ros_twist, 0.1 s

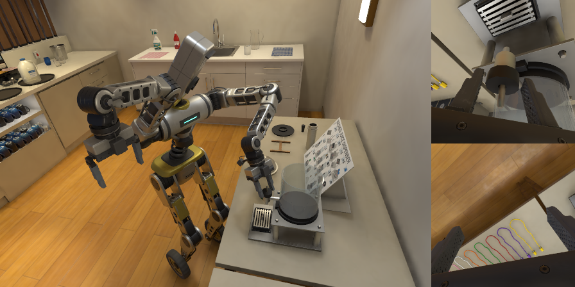R 345 -429 515, 0 0 -100, -10 100 0, 110. L 508 32 198, 43 -6 -90, 14 99 0, 51. Base. Camera 933 -606 941, -62 56 -55, 71 70 -8

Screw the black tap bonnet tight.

right_twist: {linear: {x: 0.000, y: 0.000, z: 0.000}, angular: {x: 0.00, y: 0.00, z: 0.00}}
right_gripper: {position: 0.110}
left_twist: {linear: {x: 0.002, y: -0.010, z: 0.000}, angular: {x: -0.03, y: 0.00, z: 2.07}}
left_gripper: {position: 0.051}
cmd_vel: {linear: {x: 0.000, y: 0.000}, angular: {z: 0.00}}
